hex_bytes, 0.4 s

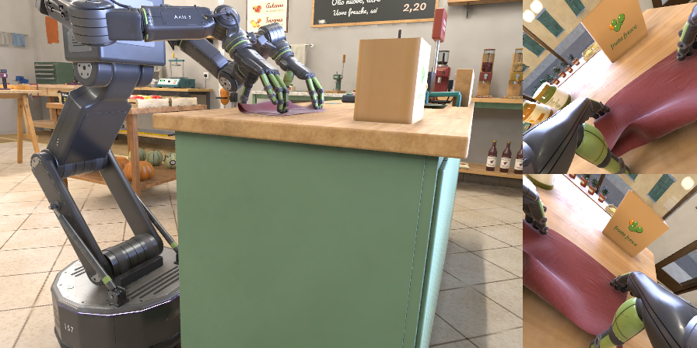R 5 51 956, 0 100 2, 88 1 -48, 96, tips 15 -11 123, 21 105 124, 4 105 125, -13 106 121, -27 100 104. L 109 52 1138, -1 100 0, -88 -1 47, 96, tips 15 12 123, 21 -105 125, 4 -106 125, -12 -106 121, -28 -104 103. Camera 948, 1 23 97, 100 -2 0

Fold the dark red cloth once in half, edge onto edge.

8017C38018008008000008008008008008008008008008008008008008008008007FF848802800800800000800800800800800800800800800800800800800800800
